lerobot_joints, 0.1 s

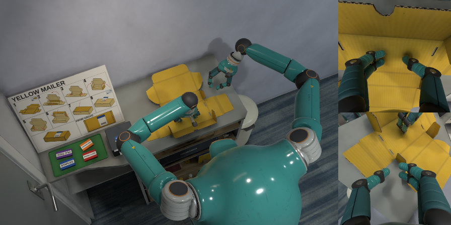R joints 68 57 -53 81 110 -77 -24, 511 -163 936, -9 56 -82, 58 70 42, 18, tips 0 -19 144, 12 16 145, -12 16 146. L joints 75 32 -67 102 63 -91 -9, 440 18 869, 18 -2 -98, 1 100 -2, 37, tips 0 25 144, 12 -28 144, -12 -30 146. Torso joints 480. Base. Camera -247 338 2332, 45 -16 -88, -39 -92 -4
{"right_j1.pos": 68.3, "right_j2.pos": 56.8, "right_j3.pos": -53.1, "right_j4.pos": 80.8, "right_j5.pos": 110.1, "right_j6.pos": -76.9, "right_j7.pos": -23.8, "right_grip.pos": 14, "right_thumb_x.pos": 0.0, "right_thumb_y.pos": -18.9, "right_thumb_z.pos": 144.0, "right_index_x.pos": 11.5, "right_index_y.pos": 16.2, "right_index_z.pos": 145.4, "right_middle_x.pos": -11.5, "right_middle_y.pos": 16.4, "right_middle_z.pos": 145.6, "left_j1.pos": 75.4, "left_j2.pos": 32.2, "left_j3.pos": -66.7, "left_j4.pos": 101.8, "left_j5.pos": 63.2, "left_j6.pos": -90.7, "left_j7.pos": -9.2, "left_grip.pos": 29, "left_thumb_x.pos": 0.0, "left_thumb_y.pos": 25.0, "left_thumb_z.pos": 143.9, "left_index_x.pos": 11.5, "left_index_y.pos": -27.7, "left_index_z.pos": 144.1, "left_middle_x.pos": -11.5, "left_middle_y.pos": -29.9, "left_middle_z.pos": 146.2, "t1.pos": 480.0, "forward.pos": 0.0, "left.pos": 0.0, "turn_left.pos": 0.0}

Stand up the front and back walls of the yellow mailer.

{"right_j1.pos": 72.4, "right_j2.pos": 55.2, "right_j3.pos": -56.3, "right_j4.pos": 80.0, "right_j5.pos": 108.5, "right_j6.pos": -79.3, "right_j7.pos": -25.6, "right_grip.pos": 21, "right_thumb_x.pos": 0.0, "right_thumb_y.pos": -22.2, "right_thumb_z.pos": 145.7, "right_index_x.pos": 11.5, "right_index_y.pos": 21.4, "right_index_z.pos": 146.8, "right_middle_x.pos": -11.5, "right_middle_y.pos": 21.3, "right_middle_z.pos": 147.1, "left_j1.pos": 74.9, "left_j2.pos": 32.1, "left_j3.pos": -67.7, "left_j4.pos": 101.2, "left_j5.pos": 62.2, "left_j6.pos": -90.6, "left_j7.pos": -9.2, "left_grip.pos": 35, "left_thumb_x.pos": 0.0, "left_thumb_y.pos": 31.0, "left_thumb_z.pos": 145.6, "left_index_x.pos": 11.5, "left_index_y.pos": -29.7, "left_index_z.pos": 146.0, "left_middle_x.pos": -11.5, "left_middle_y.pos": -30.2, "left_middle_z.pos": 146.2, "t1.pos": 479.2, "forward.pos": 0.0, "left.pos": 0.0, "turn_left.pos": 0.0}
